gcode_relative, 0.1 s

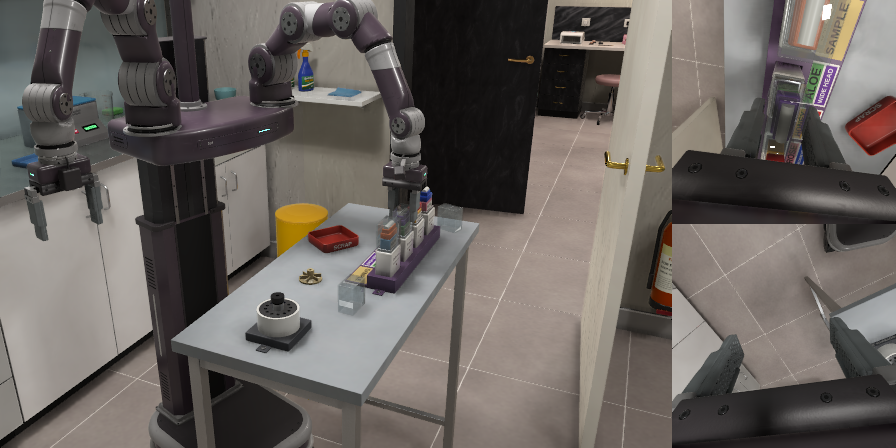R 246 -496 260, 0 0 -100, 0 100 0, 94. L 498 195 143, 0 0 -100, -95 -30 0, 41. Base. Camera 1335 -962 696, -62 68 -38, 74 67 -1

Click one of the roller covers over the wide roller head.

T2 G91 G1 X0.6 Y-0.4 Z0.1 A0.0 B0.0 C0.0 S59.3
